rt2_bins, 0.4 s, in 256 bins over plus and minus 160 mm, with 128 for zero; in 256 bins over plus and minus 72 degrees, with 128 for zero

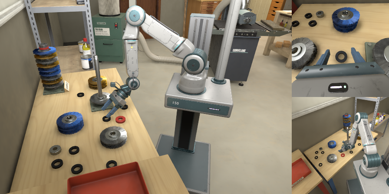R 257 -444 54, 55 -54 -64, -70 -71 0, 70. Base. Camera 1102 27 730, -82 -23 -52, -28 96 1

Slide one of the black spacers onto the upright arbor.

0 128 128 112 128 128 128 93 128 128 128
